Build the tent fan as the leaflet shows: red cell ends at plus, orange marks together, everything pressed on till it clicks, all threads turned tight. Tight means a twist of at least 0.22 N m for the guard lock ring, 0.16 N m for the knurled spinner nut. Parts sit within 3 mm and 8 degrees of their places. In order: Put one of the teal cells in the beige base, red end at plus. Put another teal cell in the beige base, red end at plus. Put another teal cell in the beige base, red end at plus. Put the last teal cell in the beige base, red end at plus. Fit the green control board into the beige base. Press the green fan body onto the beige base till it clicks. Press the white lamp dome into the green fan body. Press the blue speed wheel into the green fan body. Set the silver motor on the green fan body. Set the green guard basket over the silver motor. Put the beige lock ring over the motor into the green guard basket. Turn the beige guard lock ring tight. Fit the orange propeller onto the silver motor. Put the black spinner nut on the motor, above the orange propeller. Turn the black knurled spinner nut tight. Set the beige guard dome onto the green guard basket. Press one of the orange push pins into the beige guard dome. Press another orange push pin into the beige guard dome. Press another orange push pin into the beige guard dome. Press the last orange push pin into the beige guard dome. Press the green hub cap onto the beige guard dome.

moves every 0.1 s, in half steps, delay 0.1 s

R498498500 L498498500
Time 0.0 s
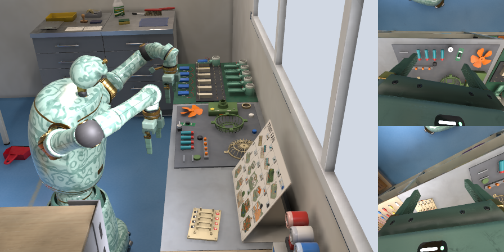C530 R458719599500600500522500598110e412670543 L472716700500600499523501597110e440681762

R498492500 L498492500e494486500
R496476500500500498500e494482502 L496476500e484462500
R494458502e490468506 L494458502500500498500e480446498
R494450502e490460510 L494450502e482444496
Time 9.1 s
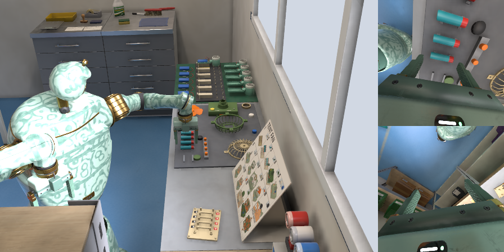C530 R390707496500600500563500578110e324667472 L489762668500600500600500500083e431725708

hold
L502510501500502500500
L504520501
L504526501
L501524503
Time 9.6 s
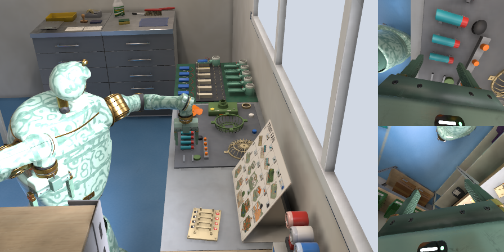C530 R390707496500600500563500578110e324667472 L489764668500600500600500499083e431726707

L500514500
hold
hold
hold
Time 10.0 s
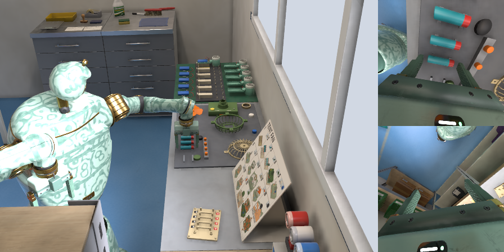C530 R390707496500600500563500578110e324667472 L489767668500600500600500499083e430728707

hold
L499498502
L499498504
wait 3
L498498499498500499460
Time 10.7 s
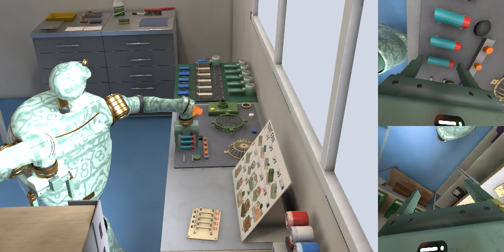C530 R390707496500600500563500578110e324667472 L489767668500600500600500499083e430728707

L498498499498500499460
L500500500500500500460
L500500500500500500490
L500492500500500500490
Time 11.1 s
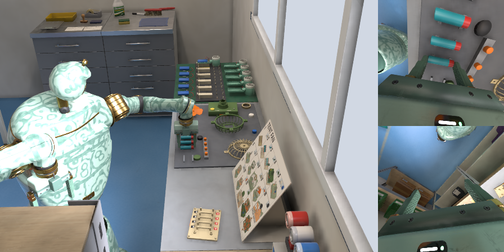C530 R390707496500600500563500578110e324667472 L489767668500600500600500499063e430728707

L500480500500500500490
L501468484
L504460453500502500500
L507464423500504500500
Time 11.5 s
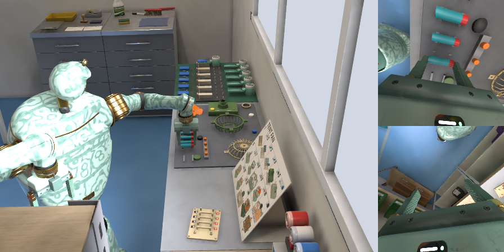C530 R390707496500600500563500578110e324667472 L489762666500600500600500499063e432725708

L509474404500504500500e584454486
L509482396498504499500e592454474
L510488392498504499500e595436469
L510490392498506499500e600418455
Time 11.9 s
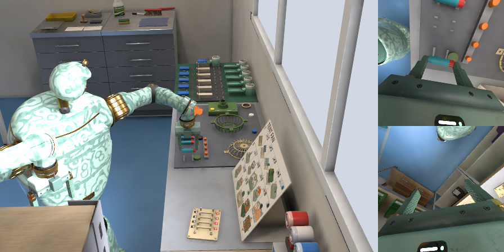C530 R391707496500600500563500578110e324667472 L491757645500600500600500496063e449714705

L512492393e598418440
L513494391498504499500
L515494391498506499500
L517496392
